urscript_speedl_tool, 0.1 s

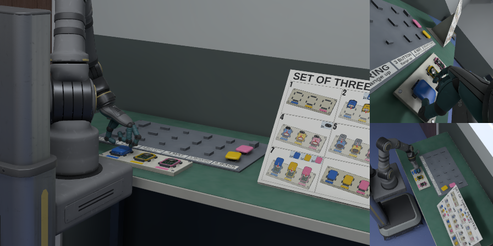R -138 480 1564, 0 100 1, 88 0 -47, 28, tips 13 11 91, 13 66 91, 5 37 62. Base. Camera 503, 1 25 97, 100 -6 0

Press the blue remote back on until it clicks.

speedl(in_tool([0.000, 0.000, 0.006, 0.00, 0.00, 0.00]), a=5)
rq_move(215)
set_thumb([0.003, 0.017, 0.002])
set_index([0.001, -0.011, 0.000])
set_middle([0.000, 0.000, 0.000])
set_base([0.000, 0.000, 0.00])
